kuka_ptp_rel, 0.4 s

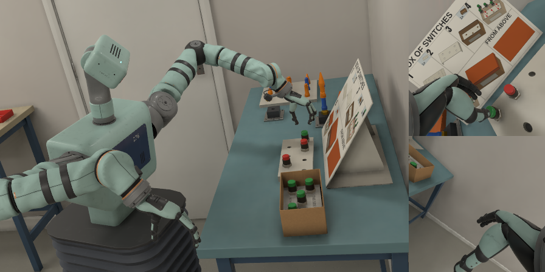R joints 110 108 -88 127 108 -72 62, 441 -330 219, 0 0 -100, 100 9 0, 81, tips 13 -10 103, 18 89 104, 4 90 105. L joints 47 113 -57 106 99 -41 41, 458 516 104, 0 0 -100, -98 -18 0, 32, tips 13 -17 105, 18 -61 106, 3 -62 105. Torso joints 232. Base. Camera 1001 -1043 823, -48 78 -39, 88 44 -19

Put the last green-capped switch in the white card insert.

R: PTP_REL {A1 0.03, A2 0.09, A3 0.02, A4 0.10, A5 0.02, A6 -0.03, A7 0.02}
L: PTP_REL {A1 -2.04, A2 -1.26, A3 -0.79, A4 0.76, A5 -9.65, A6 0.01, A7 13.18}
